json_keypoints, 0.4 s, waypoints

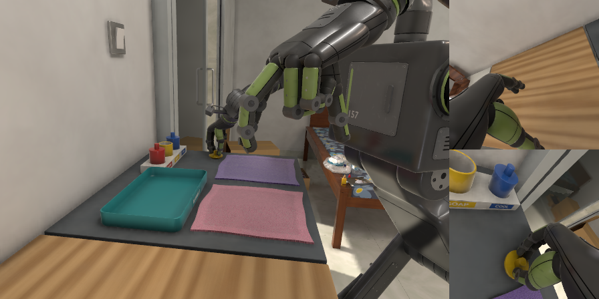R 308 -503 27, -1 0 -100, 34 -94 0, 20, tips 16 30 124, 23 65 125, 6 65 125, -10 41 66, -21 39 60. L 421 252 269, 0 0 -100, -100 0 0, 96, tips 15 12 123, 24 -105 124, 6 -106 125, -10 -40 66, -21 -39 60. Base. Camera 596 548 346, -28 -92 -28, -96 29 2
{"right": {"points": [308.6, -502.3, 146.6, 301.1, -483.8, 26.6, 314.7, -521.5, 26.6], "thumb": [15.5, 29.7, 124.4], "index": [23.4, 64.7, 125.5], "middle": [6.0, 64.8, 125.2], "ring": [-9.6, 40.6, 66.1], "little": [-21.0, 38.7, 59.5]}, "left": {"points": [421.7, 252.5, 388.6, 363.5, 252.3, 268.7, 479.5, 252.4, 268.5], "thumb": [15.1, 12.3, 123.0], "index": [23.9, -105.4, 124.4], "middle": [5.9, -106.2, 125.3], "ring": [-9.8, -40.2, 65.9], "little": [-21.4, -38.8, 60.0]}, "base": [0.0, 0.0, 0.000]}

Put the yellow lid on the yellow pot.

{"right": {"points": [308.1, -502.1, 146.4, 304.0, -493.0, 26.4, 310.8, -511.9, 26.4], "thumb": [15.4, 37.1, 124.6], "index": [23.5, 56.7, 125.5], "middle": [6.0, 56.7, 125.2], "ring": [-9.7, 40.8, 66.2], "little": [-20.8, 38.6, 59.5]}, "left": {"points": [421.6, 252.6, 388.6, 363.4, 252.5, 268.7, 479.4, 252.6, 268.5], "thumb": [15.0, 12.0, 123.1], "index": [23.5, -105.5, 124.3], "middle": [5.5, -106.2, 125.3], "ring": [-9.8, -40.5, 65.8], "little": [-21.3, -39.2, 60.0]}}
